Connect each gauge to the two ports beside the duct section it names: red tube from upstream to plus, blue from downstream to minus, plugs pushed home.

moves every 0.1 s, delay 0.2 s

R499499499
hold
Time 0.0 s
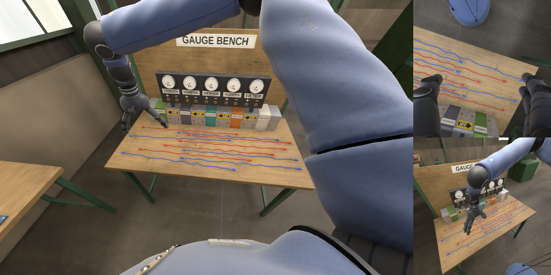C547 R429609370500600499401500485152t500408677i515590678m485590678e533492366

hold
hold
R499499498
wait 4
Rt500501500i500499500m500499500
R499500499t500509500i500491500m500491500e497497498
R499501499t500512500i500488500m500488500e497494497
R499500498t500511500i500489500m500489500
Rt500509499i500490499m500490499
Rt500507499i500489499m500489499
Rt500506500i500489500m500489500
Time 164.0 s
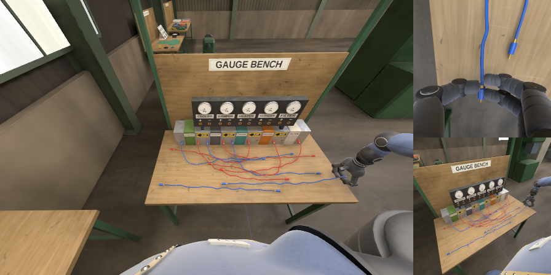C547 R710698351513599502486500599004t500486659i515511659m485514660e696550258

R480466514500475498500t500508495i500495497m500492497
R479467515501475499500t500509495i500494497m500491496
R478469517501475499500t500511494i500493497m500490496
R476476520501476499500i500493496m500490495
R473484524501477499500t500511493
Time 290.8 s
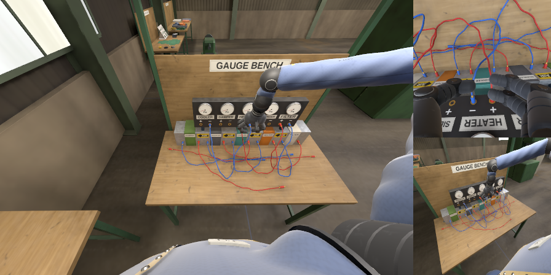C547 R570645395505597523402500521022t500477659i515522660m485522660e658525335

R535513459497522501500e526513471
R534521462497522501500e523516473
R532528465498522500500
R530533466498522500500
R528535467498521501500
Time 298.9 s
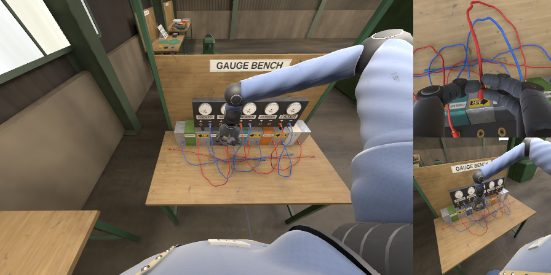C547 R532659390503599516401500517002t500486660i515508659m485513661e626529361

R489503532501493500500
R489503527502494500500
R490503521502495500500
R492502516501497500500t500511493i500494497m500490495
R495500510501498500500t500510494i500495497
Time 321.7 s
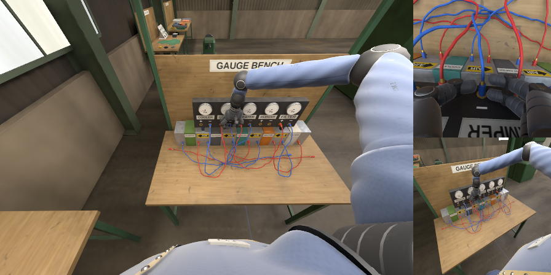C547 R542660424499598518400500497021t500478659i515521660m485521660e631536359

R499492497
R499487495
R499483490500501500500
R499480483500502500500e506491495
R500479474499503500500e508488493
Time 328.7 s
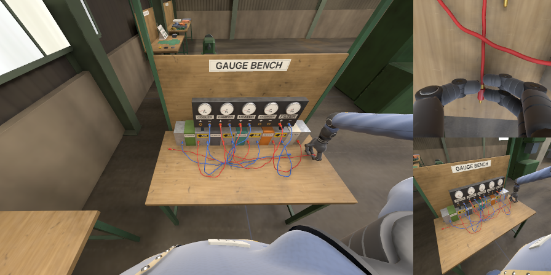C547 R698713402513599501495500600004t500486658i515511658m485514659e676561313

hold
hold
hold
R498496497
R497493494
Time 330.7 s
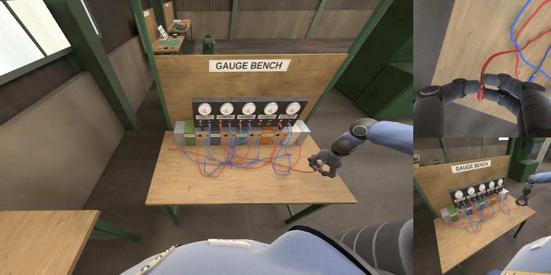C547 R666683352513599507456500590003t500486659i515510659m485513660e696552259

R450489467499487500500
R448489476499486500500
R446487486500486501500
R444486495499487501500
R443486503499487500500
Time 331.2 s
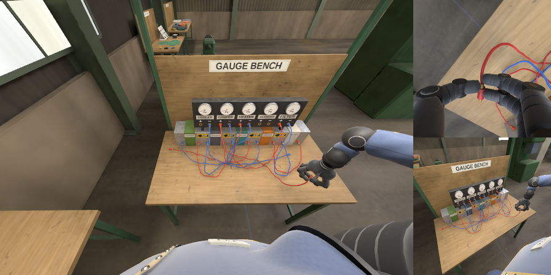C547 R640677336512599510434500576002t500486659i515509659m485513660e697553252

R443485511500487500500
R447485516500487500500t500510494i500495497m500490496
R457485524500487500500t500507496i500497498m500493497e487494551
R467486532499487500500t500505497i500498499m500494498e487492544
R478486542500487501500e488492534
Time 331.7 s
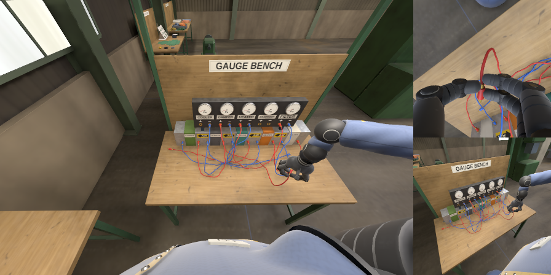C547 R611670341510599513418501557002t500486659i515509659m485513660e693551277

R487488549500487501500t500506497e490492527
R494485558501486500500e490493525
R497485559501486500500e489492525
R497488558501487500500m500493497e489492523
R497488557501487500500t500508496i500496498
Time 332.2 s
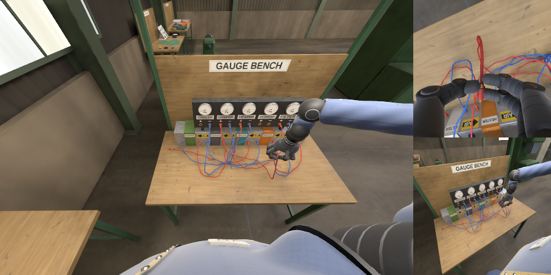C547 R603663367506599514406501535003t500486659i515510660m485513661e685547299

R495490553501488500500t500509495i500495497m500491496
R494493548502489500500t500510494i500494497m500491495
R492497543502490500500t500511494m500489495e485495524
R490499539501491499500t500512492i500493496m500489494e483496527
R488501534501493499500e485500523
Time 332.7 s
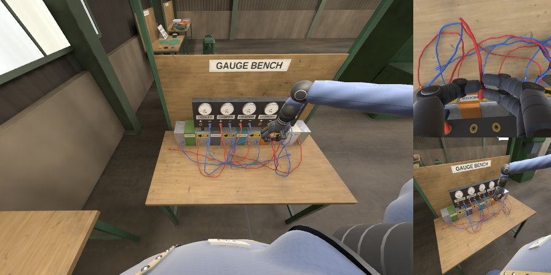C547 R601659396502599516401500513002t500486659i515509659m485513661e677543313

R488503528501494500500m500488494e486500520
R490503521501495500500
R492501516501496500500t500511493i500494497m500489495
R495502509501497500500t500510494i500495497m500490495
R497499505t500507496i500498499m500492497
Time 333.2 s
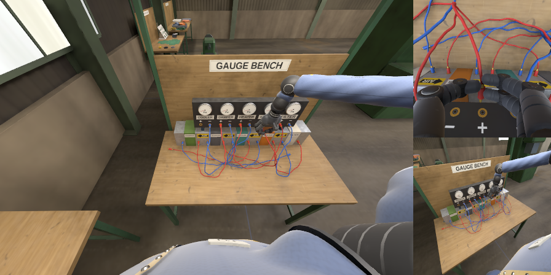C547 R596661412500599516400500500002t500486659i515509659m485513661e668541326

Rt500506496m500493497
R498498499501500500500
hold
hold
R500497503e499505501
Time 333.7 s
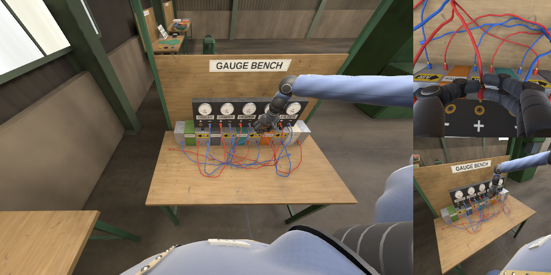C547 R595662415500599517400500498002t500486660i515509660m485513661e667542328

R500497507500499500500
R500497508
R499496508
R499497506
R499497505
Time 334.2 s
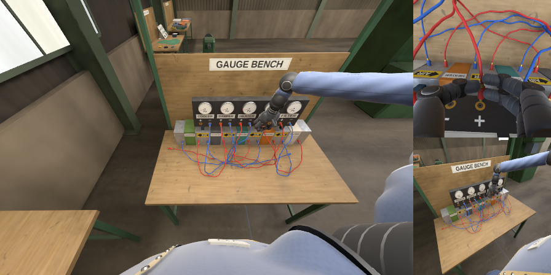C547 R595659418499599517400500497002t500486660i515509660m485513661e666541329

R499498504
R499498503
R499498502
R499497502
R499497502t500507496
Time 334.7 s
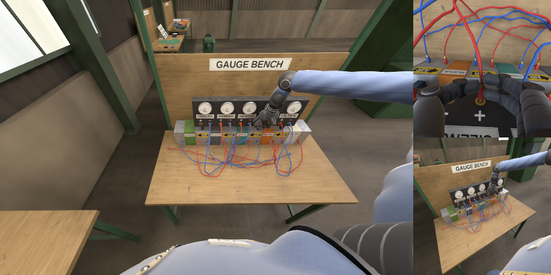C547 R595659421499599517400500497002t500486660i515509660m485513661e665541330

R499497502t500508495i500496498m500491496
Rt500509494i500495497
Rt500510494m500490495
Rt500511493i500494497m500489494
Rt500512492i500493496m500488493
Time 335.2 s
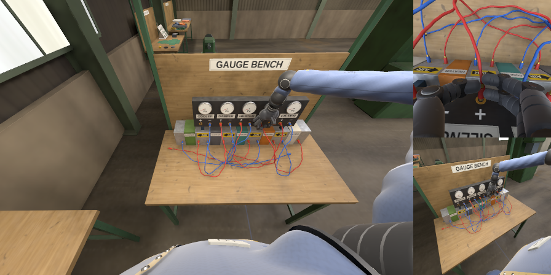C547 R595659422499599517400500497002t500486660i515509659m485514661e664541331

Rt500514491i500492496m500486493
R498498503t500520486i500487492m500481489
R498498505t500522484i500487491m500480488
R498498506i500487491
R498498505i500487492m500479488
R499498507
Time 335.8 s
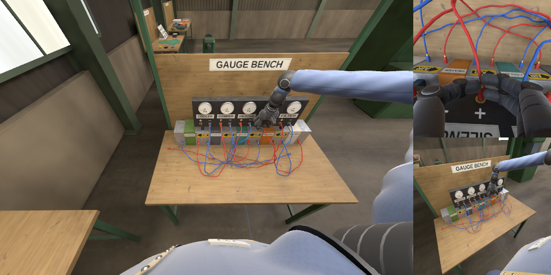C547 R595659423500599517400500497001t500487660i515507658m485513661e663541332

R499498508
R499497509501500500500
R499498510
R498498510
hold
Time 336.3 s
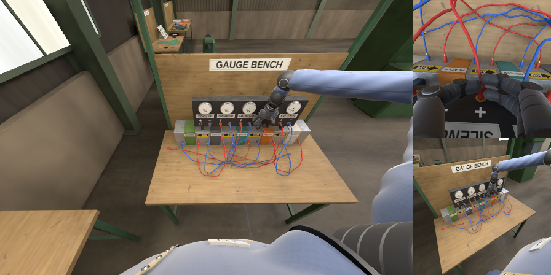C547 R595659425500599517400500497001t500487659i515507658m485514661e663541334

R498497506
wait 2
R498497504
R499498502m500479488
R499498500t500515489i500493495m500486492
R499498499t500501496i500505499m500498496
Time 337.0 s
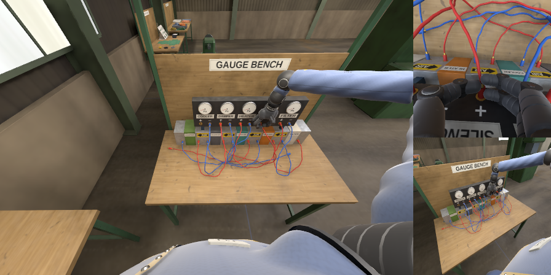C547 R595659425500598518400500497001t500487660i515507658m485514661e663541334

R499498499t500491500i500514501m500507498
Rt500489501i500515502m500509499
R499497499t500489501i500514502m500509500
R499497498t500495500i500506501m500504501
R499496497t500499499i500501500
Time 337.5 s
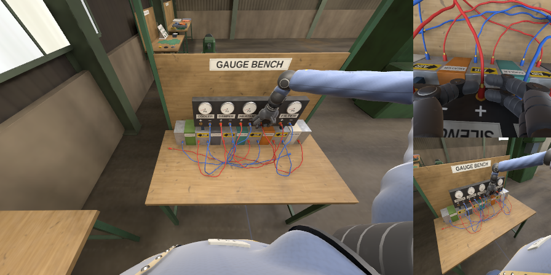C547 R595659424499598518400500497018t500479659i515519659m485520659e663541332

R499494497t500501499
R499491497
R499487496t500501500i500499500
R498483491
R498480485500501500500e506493492
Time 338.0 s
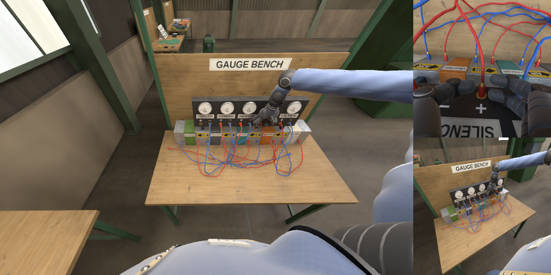C547 R595657424499598518400500497023t500476658i515522660m485522660e664540331

R500479475500503500500e510491486
R502479468500504500500
R508481463499506500500
R516483462499510501500
R527488463499515502500
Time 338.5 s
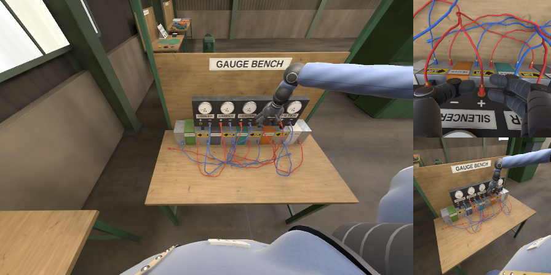C547 R596646412500598518400500502022t500477658i515522660m485522660e671536321

R537492466499518502500
R545495468498520502500e525507456
R549497470498522502500e523507455
R550500474499523502500
R550504479500523502500
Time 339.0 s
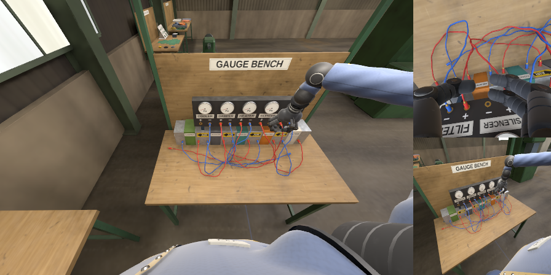C547 R612642396502599517404497529022t500477658i515522660m485522660e682539304

R551510486500524502500
R552516492500524501500
R552519497500524501500
R552521499501524502500
R549523500502523501500
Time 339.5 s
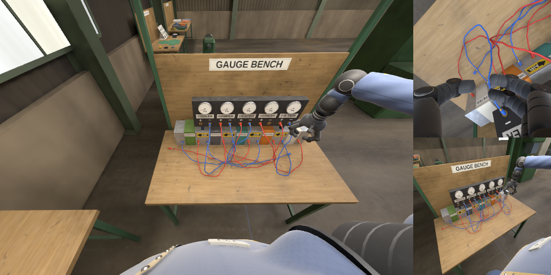C547 R643648387505599515429493570022t500477658i515522660m485522660e691546282

R544526500502521501500
R534532502501516501500
R526538503501512500500
R516544505501507499500e497502514
R509547507501504500500e495502519
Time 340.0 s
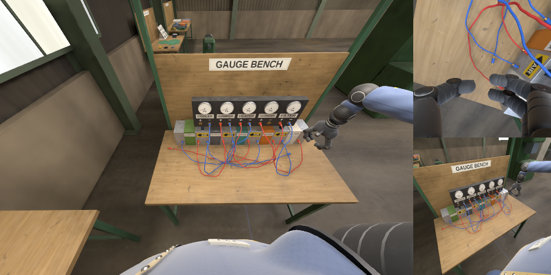C547 R665662388507599513459491591022t500477658i515522660m485522660e692549277

R504547508501503500500e493503523
R502545508e492505525
R499539511502501500500
R495533514
R491525517
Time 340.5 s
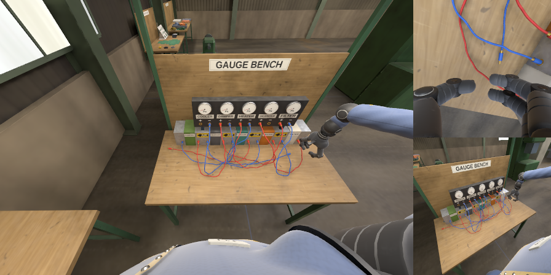C547 R672688392508599512468491594022t500477658i515522660m485522660e689551287

R488520519
R487518519
R488517519
R490514516
R492511512e488505522
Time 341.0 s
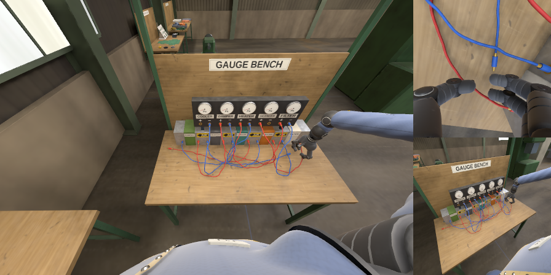C547 R668703401508599513468490594022t500477658i515522660m485522660e683555302

R494506508
R497502504
R498500500
hold
hold
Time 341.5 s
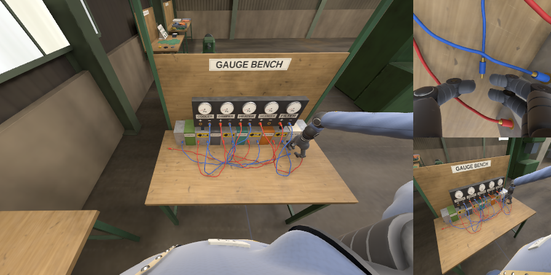C547 R665709407508599514468490594022t500477658i515522660m485522660e678557310

hold
R497500499500501500500
R495504498
R494508498
R494511497
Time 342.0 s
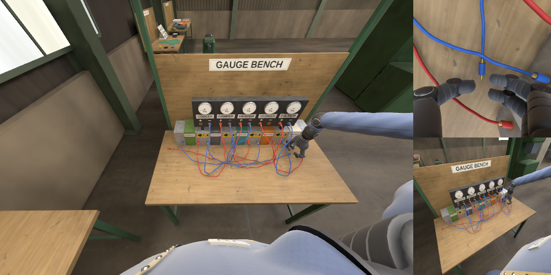C547 R664710407508599514469489594022t500477658i515522660m485522660e678557311

R494512497
R493510497
R491505496
R488502494
R485502493499500499500i500498500
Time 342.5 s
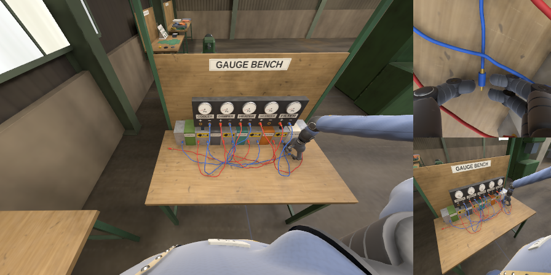C547 R662716407508599514469489595023t500477658i515523660m485522660e677559313

R485502494t500504500i500495500m500496500
R488501496t500501499i500498499m500499499
R491502497t500503499i500497499m500496499
R494501498t500506497i500495497m500494497
Rt500509497i500493497m500492497
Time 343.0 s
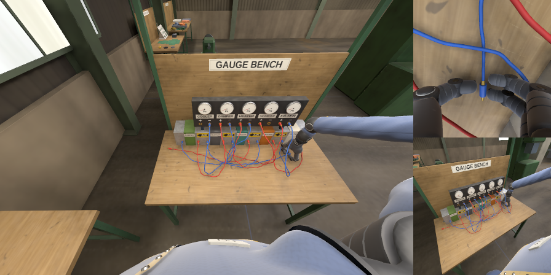C547 R657716405508599514471489595018t500480657i515520660m485520660e676560313

R497500499t500508497i500493497m500493497
Rt500506498m500494498
Rt500506498i500496499m500494498
R499498499i500496499m500493498
R499495498t500507497i500495499
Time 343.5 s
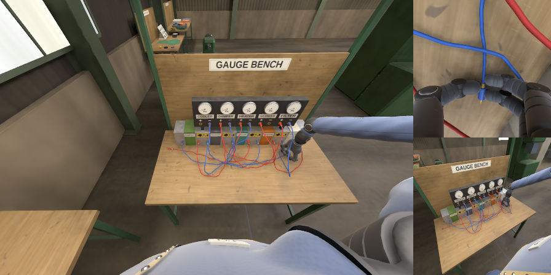C547 R656717405508599514470489595006t500486656i515514657m485515658e676561313

R499492498t500507497i500495499m500492498
R499487498t500508496e500495501
R498484497i500495498m500491497e501493499
R498483496t500509496i500495498
R499485497m500490496
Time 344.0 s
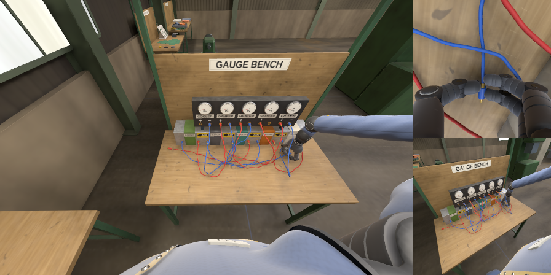C547 R656713404508599514469490595004t500486657i515511658m485515659e677559312

R500491498
Rt500508496m500491496
R499498499t500505497i500498499m500493497
Rt500504498m500494498
hold
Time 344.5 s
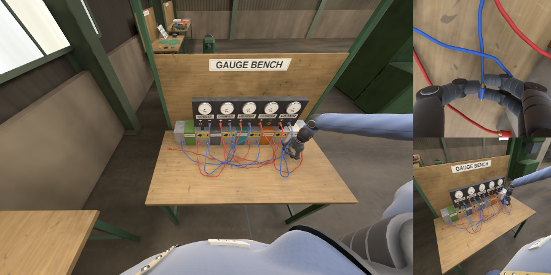C547 R656710403509599513469490595004t500486658i515511659m485515660e678557310

Ri500498499
hold
hold
hold
hold
hold
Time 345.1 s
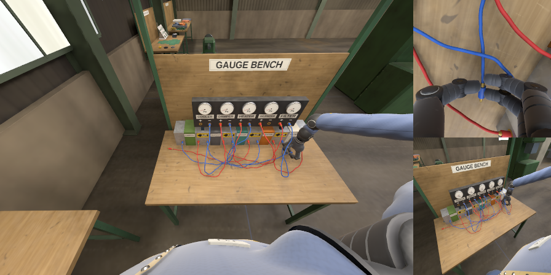C547 R656710403509599513469490595004t500486658i515512659m485514660e678557310

hold
R501498497
R504498495
R509497492
R513495487
R517491481
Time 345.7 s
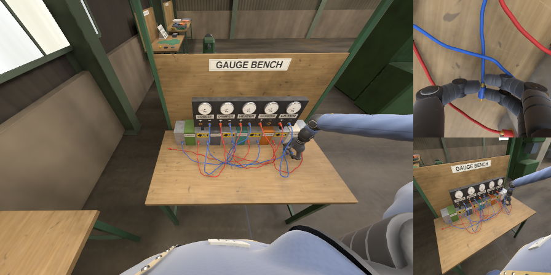C547 R657710402509599513469490595004t500486658i515512659m485514660e679557309

R518485477
R514476476500499500500
R507466477500498500500
R499457480500497500500t500505497m500494497
R492450483499496499500t500506497i500496498m500493497
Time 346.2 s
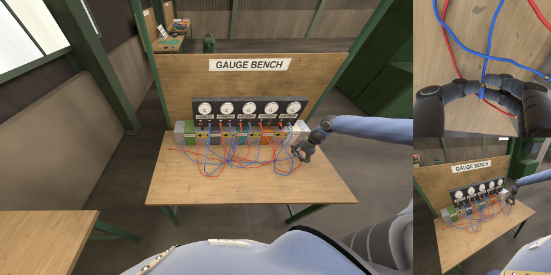C547 R665702392508599514468490594005t500486658i515512660m485514660e685555296

R486447488499493499500t500507496i500495497m500492496
R482447492499491499500t500508495i500494497m500491496
R478451493498488499500t500509494i500493496m500490495
R473455493498484499500t500511494m500489495
R467460495498480498500i500493496
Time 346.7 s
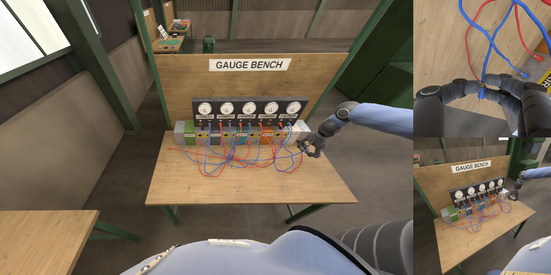C547 R660676385508599515457490590004t500486658i515512659m485514660e691551280

R463465497498477498500
R461472501498475498500
R461479505498474498500
R462486511499474497500
R463493515499474497500
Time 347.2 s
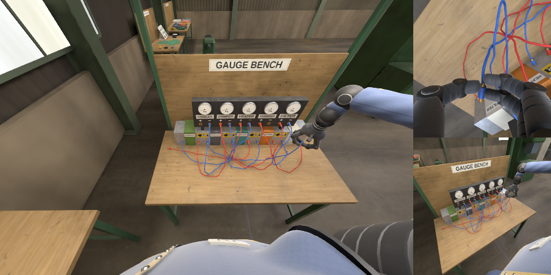C547 R640657385505599515421494561004t500487659i515511659m485515661e691548283

R464497519499475498500
R465500521500477498500
R469502523500479499500
R473502524500482499500
R478502526501487499500
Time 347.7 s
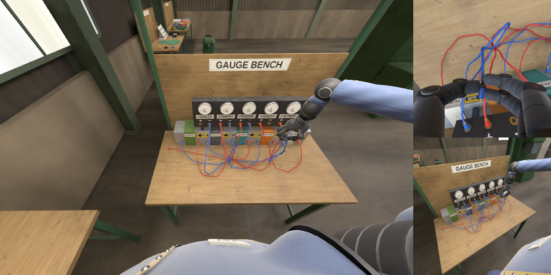C547 R623656394503599516403499524003t500487659i515511659m485515661e686547296

R482503528501490499500
R486504527501493499500
R488503526501495500500
R490502521501496500500
R493500515500497500500
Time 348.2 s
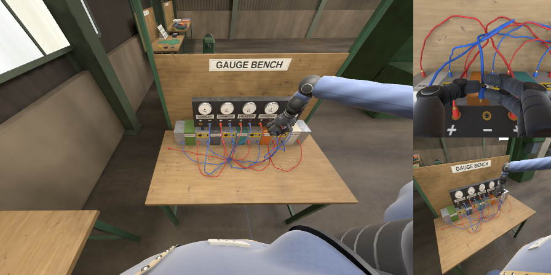C547 R613659409501599517400500503003t500487659i515511659m485515661e678547311

R495499509500498500500
R497499505
hold
R499498499501500499500
Re497475504
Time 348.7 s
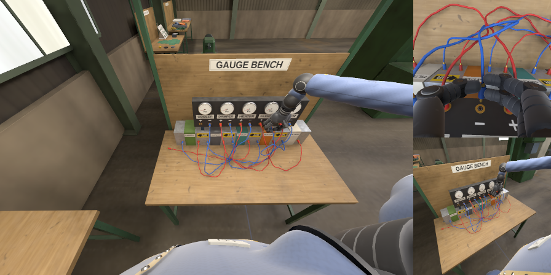C547 R611660416500599517400500499003t500487659i515511659m485515661e674548318

hold
hold
R499498502500499500500
R500499506500498501500
R500499508500497501500
R500498507500497500500
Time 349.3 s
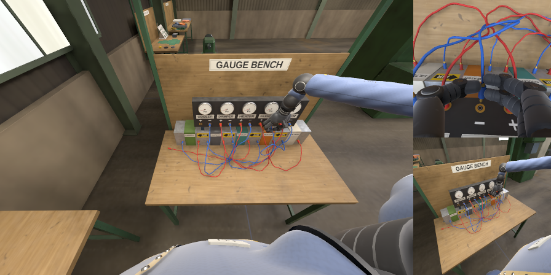C547 R611660416500598517400501499003t500487659i515511659m485515661e674548318

R499498506
R499498505
R499497504
R499497503
R499496503
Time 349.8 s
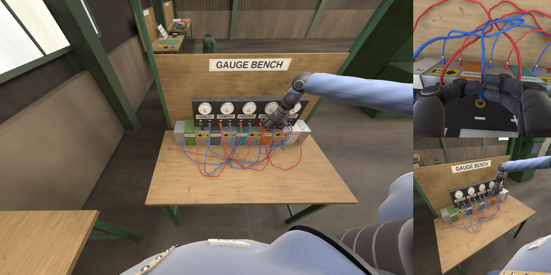C547 R611660421499599517400500495003t500487659i515511659m485515661e672548320

R499496502
R499496502
R498496502
R498496502
hold
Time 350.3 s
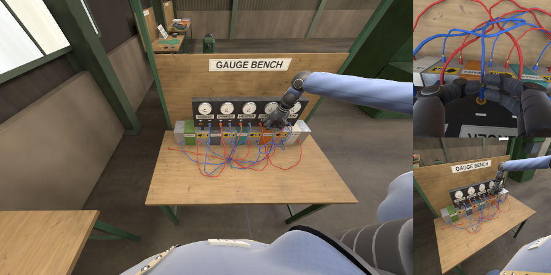C547 R611660422499599517400500495003t500487659i515511659m485515661e671548322

hold
R498496503t500516489i500489494m500484491
R498496505t500520486i500486491m500480488
R498497506i500485491
R498497507t500520485m500479488
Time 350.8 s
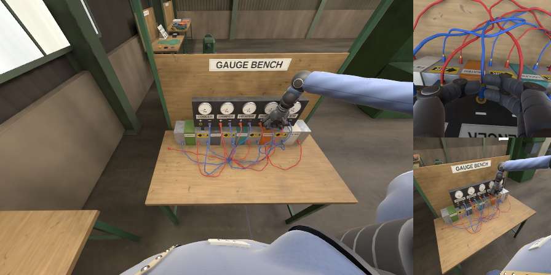C547 R611660423499599517400500495003t500487659i515510659m485515661e671548322

R498496506t500521485
R498496507
R498496509
R498496510
R498496510
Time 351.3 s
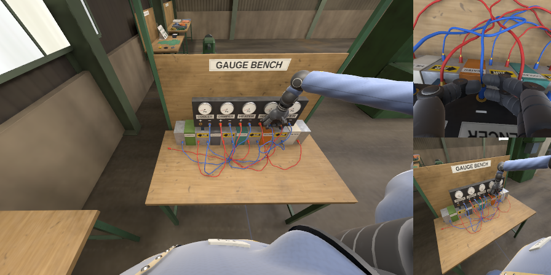C547 R611660425499599517400500495002t500487659i515509659m485515661e670548324

hold
hold
R498497504
R498497502
R499498500t500514490i500492495m500485491
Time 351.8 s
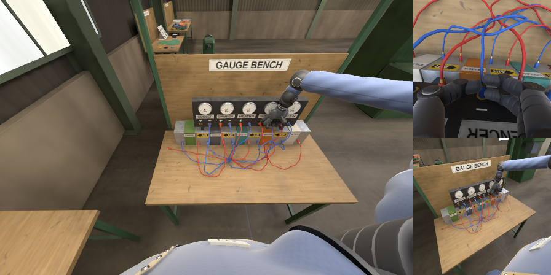C547 R611660426499599517400500495002t500488659i515509659m485515662e670548325

R499498499t500500497i500503499m500497496
Rt500490501i500511501m500506498
R498498499t500489501i500512501m500507499
R499497499t500489502i500512502m500509500
Rt500495500i500505501m500504501
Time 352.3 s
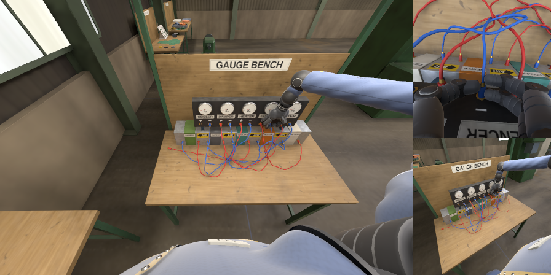C547 R611660425499599517400500495015t500481659i515517659m485518659e670548323

R499495497t500499499i500501500
R499494497t500501499
R499490497i500499500m500499500
R499487495500499500500t500501500
R499483490
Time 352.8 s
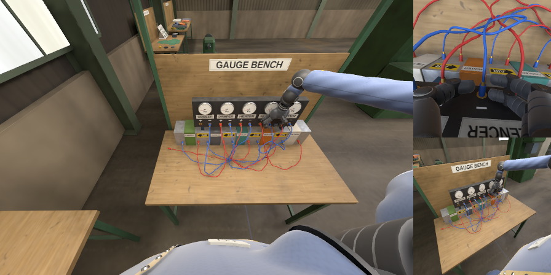C547 R611658425499598517400500495023t500476658i515522660m485522660e671548323

R499480483500499500500e507493489
R498478475500498500500
R496478467499496500500
R489480461499495500500
R480482460499495499500
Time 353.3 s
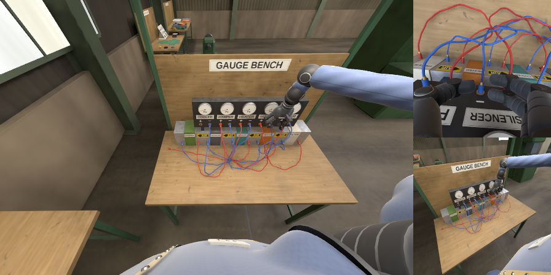C547 R611650416498598518400500492022t500477658i515522660m485522660e675545317

R467485460499494499500
R456489462498493500500e498495503
R447492465498493500500e491494514
R443492469498492500500e487497521
R440494475498491500500e481496529
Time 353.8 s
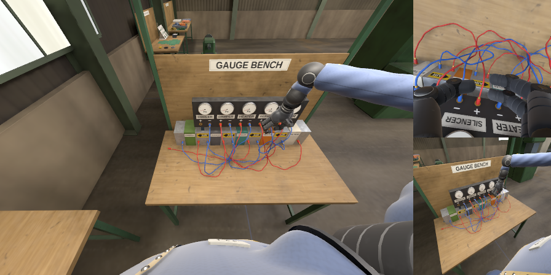C547 R592641394497599517402501480022t500477658i515522660m485522660e677542314

R437497481498490500500e474496537
R434499489498489499500e466496545
R432500495499487499500e461494547
R431500497499487500500e455483546
R433499497499487500500e454484543
